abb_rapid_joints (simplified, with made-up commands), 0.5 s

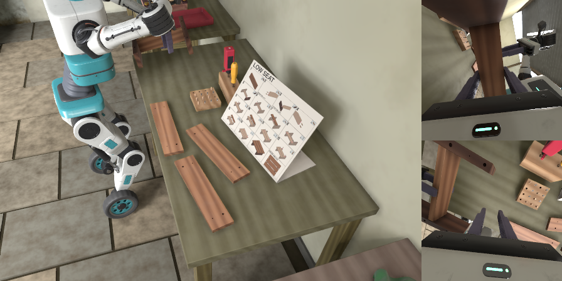R joints 123 42 -107 121 -71 77 69, 385 -132 221, 11 9 -99, 10 -99 -8, 36. L joints 69 49 -97 86 -2 66 -37, 410 53 168, -24 -97 0, -18 5 98, 68. Torso joints 332. Base. Camera -66 -1475 998, 32 64 -70, 90 -44 0
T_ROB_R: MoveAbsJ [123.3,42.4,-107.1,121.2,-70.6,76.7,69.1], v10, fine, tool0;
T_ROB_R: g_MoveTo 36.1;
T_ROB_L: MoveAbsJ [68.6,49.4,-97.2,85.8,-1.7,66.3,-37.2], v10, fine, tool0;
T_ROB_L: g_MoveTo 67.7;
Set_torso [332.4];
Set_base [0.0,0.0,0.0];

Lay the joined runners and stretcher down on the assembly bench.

T_ROB_R: MoveAbsJ [125.0,33.6,-106.9,108.3,-62.2,84.2,80.5], v150, fine, tool0;
T_ROB_L: MoveAbsJ [69.3,49.4,-98.6,85.8,-0.1,66.6,-28.8], v20, fine, tool0;
T_ROB_L: g_MoveTo 54.0;
Set_base [0.1,0.1,0.0];
